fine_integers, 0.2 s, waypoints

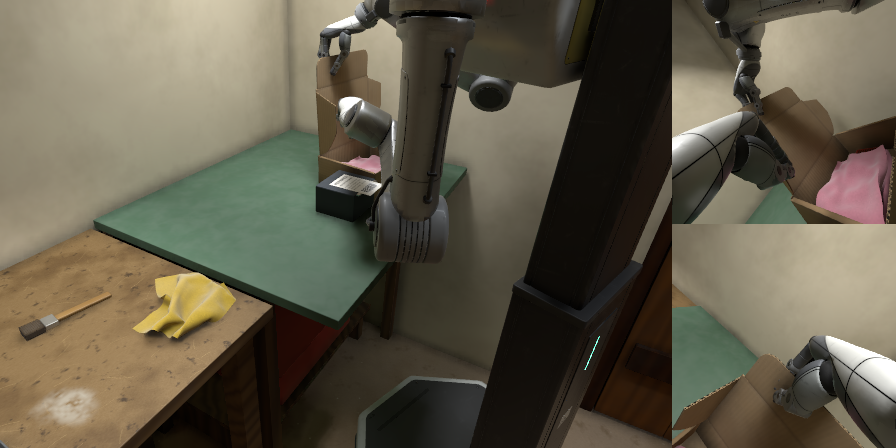R 649 -90 1106, 13 7 -99, 86 48 15, 0, tips 17 43 134, 24 57 137, 7 54 135, -11 53 129. L 499 -34 984, 54 -32 -77, -66 41 -63, 0, tips 18 -45 134, 18 -55 135, 7 -48 71, -11 -46 62. Base. Camera -305 725 1350, 65 -58 -50, -65 -76 3
64940,-9024,110603,15499,26373,2018,0,1733,4288,13356,2418,5746,13651,716,5421,13488,-1097,5317,12878,49923,-3421,98353,-13111,23354,-8276,0,1755,-4464,13432,1801,-5494,13539,715,-4794,7066,-1082,-4566,6225,0,0,0

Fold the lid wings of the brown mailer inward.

64981,-9022,110503,15361,26443,2025,0,2533,7386,11857,1825,2661,12034,654,5054,13277,-1098,5299,12869,49761,-3529,97811,-12523,24089,-7524,244,1555,-3364,13432,1601,-6994,13639,715,-4594,7866,-1082,-4366,7025,2,-6,-2
